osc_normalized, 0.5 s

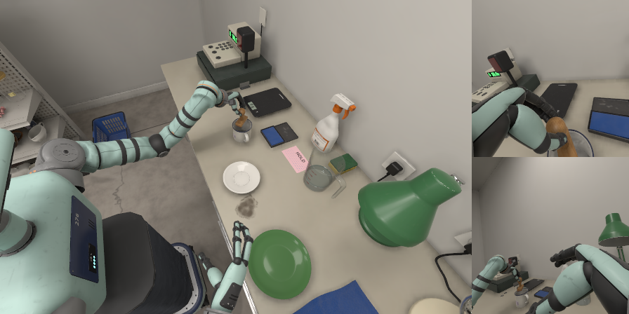R 400 -159 310, 3 93 -38, 89 14 43, 81, tips 13 -10 103, 18 89 104, 3 90 105. L 664 324 166, 39 -22 -89, -66 -75 -10, 24, tips 12 -19 104, 18 -55 106, 3 -56 105. Camera 395 -272 757, 21 54 -82, 92 -39 -2

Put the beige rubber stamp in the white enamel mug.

[0.000, 0.000, 0.000, 0.000, 0.000, 0.000, -1.00, 0.000, 0.000, 0.000, 0.000, 0.000, 0.000, 0.000, 0.000, 0.000, 0.023, 0.001, -0.295, 0.000, 0.000, 0.000, 0.78, 0.000, 0.000, 0.000, 0.000, 0.000, 0.000, 0.000, 0.000, 0.000]
